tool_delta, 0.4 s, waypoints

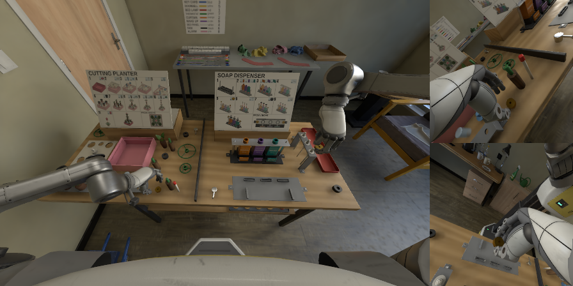R 385 414 327, 0 100 0, -20 0 -98, 18, tips 15 31 134, 26 65 135, 7 65 135, -11 47 60. L -276 627 268, 0 100 0, -40 0 -92, 46, tips 14 -20 134, 25 -82 135, 6 -82 135, -11 -43 71. Base. Head 0 50. Camera 687, 0 77 64, 100 0 0

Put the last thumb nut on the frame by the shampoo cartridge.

R500500500500500500485t502522493i497487495m500491496r500499500 L500500503500500500496t501496500i500503500m500503500r500500500 B500500500 E500500
